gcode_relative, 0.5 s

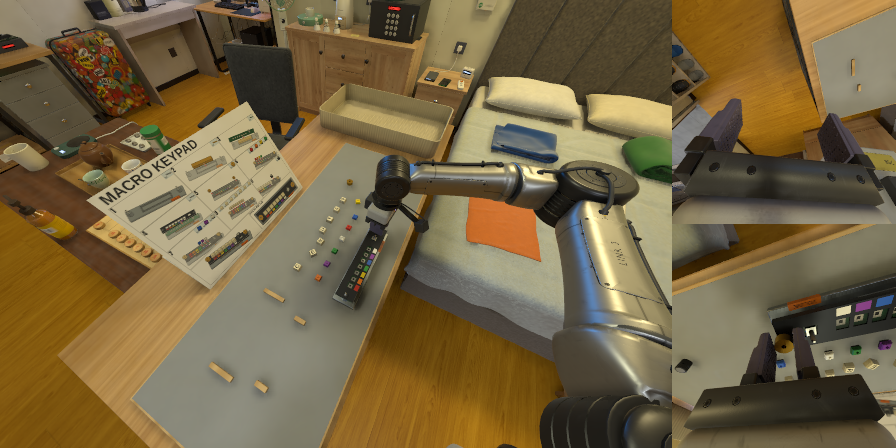R 475 -318 67, 0 0 -100, -45 89 0, 24. L 351 407 337, 0 0 -100, 0 -100 0, 94. Base. Head -30 54. Camera 223 -36 571, 51 -29 -81, -50 -87 0

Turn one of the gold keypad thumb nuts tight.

T1 G91 G1 X0.0 Y0.0 Z0.0 A0.0 B0.1 C0.2 S13.1
